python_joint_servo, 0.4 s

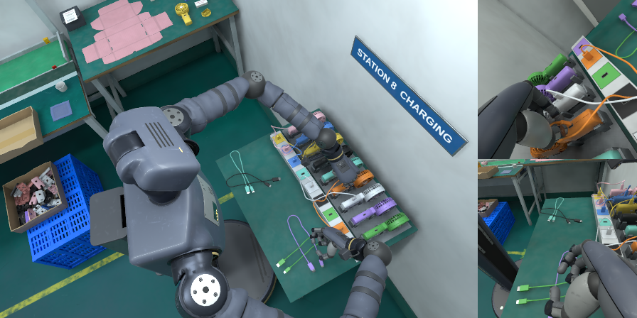R joints 66 40 -93 83 124 -77 -46, 387 -143 146, -64 -10 -76, -4 99 -9, 11, tips 17 28 107, 17 65 108, 7 43 74, -10 41 66, -22 39 60. L joints 70 32 -99 80 90 -27 -38, 586 63 102, 21 -1 -98, -25 97 -6, 0, tips 15 -38 124, 16 -56 126, 7 -45 67, -10 -42 59, -21 -41 53. Torso joints 814. Base. Camera 234 -307 1224, -1 47 -88, 96 -25 -14
right.servo_j([1.156, 0.700, -1.622, 1.442, 2.160, -1.339, -0.807])
right.gripper.move(0.011)
right.move_thumb(0.017, 0.028, 0.107)
right.move_index(0.017, 0.065, 0.108)
right.move_middle(0.007, 0.043, 0.074)
right.move_ring(-0.010, 0.041, 0.066)
right.move_little(-0.022, 0.039, 0.060)
left.servo_j([1.220, 0.557, -1.734, 1.390, 1.576, -0.469, -0.658])
left.gripper.move(0.000)
left.move_thumb(0.015, -0.038, 0.124)
left.move_index(0.016, -0.056, 0.126)
left.move_middle(0.007, -0.045, 0.067)
left.move_ring(-0.010, -0.042, 0.059)
left.move_little(-0.021, -0.041, 0.053)
torso.move(0.814)
base.move(0.000, 0.000, 0.000)

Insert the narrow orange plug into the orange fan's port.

right.servo_j([1.157, 0.700, -1.623, 1.443, 2.159, -1.339, -0.806])
right.move_thumb(0.017, 0.028, 0.106)
right.move_index(0.018, 0.065, 0.108)
right.move_middle(0.007, 0.044, 0.073)
right.move_ring(-0.010, 0.040, 0.065)
left.servo_j([1.233, 0.529, -1.754, 1.367, 1.534, -0.485, -0.605])
left.move_thumb(0.015, -0.044, 0.122)
left.move_index(0.017, -0.049, 0.124)
left.move_middle(0.007, -0.044, 0.066)
